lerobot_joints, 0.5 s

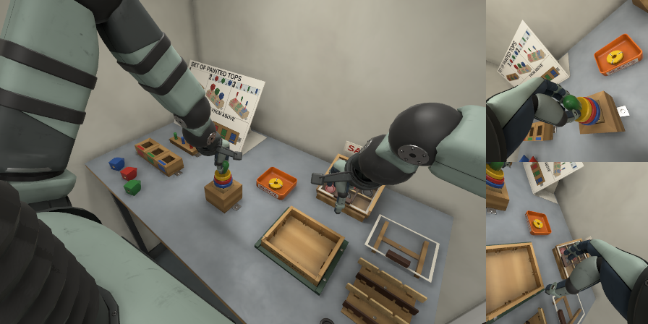R joints 119 38 77 119 64 10 -31, 484 -95 198, -1 0 -100, 92 39 -1, 64, tips 13 1 105, 20 77 105, 5 77 105, -8 34 55. L joints 148 0 9 127 20 12 23, 481 214 139, -1 0 -100, -94 -33 1, 17, tips 13 -24 104, 17 -55 105, 3 -53 105, -10 -50 102. Torso joints 757. Base. Camera 81 -111 577, 65 42 -63, 54 -84 0
{"right_j1.pos": 118.8, "right_j2.pos": 37.7, "right_j3.pos": 76.6, "right_j4.pos": 118.8, "right_j5.pos": 63.7, "right_j6.pos": 9.5, "right_j7.pos": -31.0, "right_grip.pos": 80, "right_thumb_x.pos": 12.8, "right_thumb_y.pos": 0.6, "right_thumb_z.pos": 104.6, "right_index_x.pos": 20.2, "right_index_y.pos": 77.4, "right_index_z.pos": 105.4, "right_middle_x.pos": 4.9, "right_middle_y.pos": 77.3, "right_middle_z.pos": 105.4, "right_ring_x.pos": -8.1, "right_ring_y.pos": 34.1, "right_ring_z.pos": 55.0, "left_j1.pos": 148.3, "left_j2.pos": 0.3, "left_j3.pos": 9.0, "left_j4.pos": 126.6, "left_j5.pos": 20.4, "left_j6.pos": 11.6, "left_j7.pos": 23.5, "left_grip.pos": 21, "left_thumb_x.pos": 13.4, "left_thumb_y.pos": -24.4, "left_thumb_z.pos": 104.4, "left_index_x.pos": 16.9, "left_index_y.pos": -55.4, "left_index_z.pos": 104.7, "left_middle_x.pos": 3.5, "left_middle_y.pos": -52.6, "left_middle_z.pos": 104.8, "left_ring_x.pos": -10.3, "left_ring_y.pos": -50.2, "left_ring_z.pos": 102.3, "t1.pos": 756.5, "forward.pos": 0.0, "left.pos": 0.0, "turn_left.pos": 0.0}

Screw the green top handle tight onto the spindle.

{"right_j1.pos": 118.7, "right_j2.pos": 37.8, "right_j3.pos": 76.5, "right_j4.pos": 118.8, "right_j5.pos": 63.7, "right_j6.pos": 9.5, "right_j7.pos": -31.0, "right_grip.pos": 80, "right_thumb_x.pos": 13.0, "right_thumb_y.pos": 0.6, "right_thumb_z.pos": 104.6, "right_index_x.pos": 20.2, "right_index_y.pos": 77.0, "right_index_z.pos": 105.3, "right_middle_x.pos": 4.9, "right_middle_y.pos": 77.5, "right_middle_z.pos": 105.4, "right_ring_x.pos": -8.1, "right_ring_y.pos": 34.0, "right_ring_z.pos": 54.5, "left_j1.pos": 147.7, "left_j2.pos": 22.5, "left_j3.pos": -3.2, "left_j4.pos": 119.7, "left_j5.pos": -12.2, "left_j6.pos": -2.2, "left_j7.pos": -51.2, "left_grip.pos": 3, "left_thumb_x.pos": 14.4, "left_thumb_y.pos": -42.4, "left_thumb_z.pos": 98.4, "left_index_x.pos": 16.9, "left_index_y.pos": -41.9, "left_index_z.pos": 100.3, "left_middle_x.pos": 3.5, "left_middle_y.pos": -49.6, "left_middle_z.pos": 103.8, "left_ring_x.pos": -10.3, "left_ring_y.pos": -50.1, "left_ring_z.pos": 102.3, "t1.pos": 756.5, "forward.pos": -0.1, "left.pos": 0.2, "turn_left.pos": 0.0}
